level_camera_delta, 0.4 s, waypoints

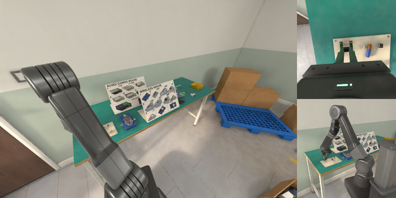R -445 637 499, -19 94 28, 83 0 56, 15. Base. Head -20 34. Camera 687, 0 57 82, 100 0 0

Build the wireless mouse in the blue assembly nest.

R559461531500500500494 B500500500
